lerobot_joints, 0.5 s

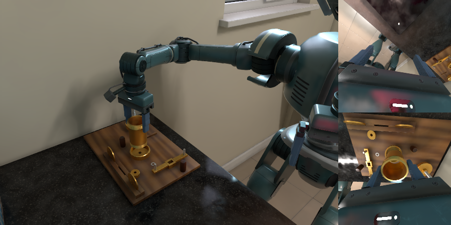R joints 76 70 -68 98 85 -98 11, 450 -401 139, 2 -1 -100, 27 -96 2, 65. L joints 120 36 -93 126 -62 88 -63, 307 98 248, 0 0 -100, 48 -88 0, 110. Torso joints 373. Base. Camera 758 184 586, -51 -68 -52, -80 60 -1
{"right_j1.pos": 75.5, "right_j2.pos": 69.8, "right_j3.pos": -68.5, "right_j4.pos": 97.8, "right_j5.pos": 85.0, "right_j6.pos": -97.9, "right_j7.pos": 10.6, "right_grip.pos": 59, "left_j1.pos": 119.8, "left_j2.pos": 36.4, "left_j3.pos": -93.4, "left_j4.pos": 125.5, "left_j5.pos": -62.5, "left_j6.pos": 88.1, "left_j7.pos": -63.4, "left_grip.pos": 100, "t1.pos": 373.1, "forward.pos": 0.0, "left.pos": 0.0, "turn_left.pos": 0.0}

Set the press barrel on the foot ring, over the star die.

{"right_j1.pos": 74.0, "right_j2.pos": 69.7, "right_j3.pos": -68.9, "right_j4.pos": 97.5, "right_j5.pos": 84.7, "right_j6.pos": -96.3, "right_j7.pos": 7.1, "right_grip.pos": 50, "left_j1.pos": 119.8, "left_j2.pos": 36.4, "left_j3.pos": -93.4, "left_j4.pos": 125.6, "left_j5.pos": -62.5, "left_j6.pos": 88.1, "left_j7.pos": -63.4, "left_grip.pos": 100, "t1.pos": 373.3, "forward.pos": -0.1, "left.pos": -0.1, "turn_left.pos": 0.0}
